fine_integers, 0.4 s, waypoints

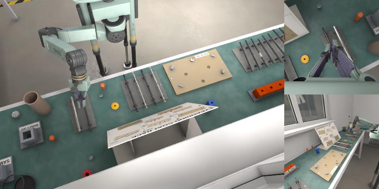R 628 -267 135, 46 -20 -87, -40 -92 0, 3. Base. Camera 1077 -114 1094, -39 14 -91, 30 95 2
62819,-26734,13486,28740,-5959,7703,268,0,0,0

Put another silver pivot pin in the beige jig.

61488,-11402,13593,29995,-1812,7914,30,-5,19,0
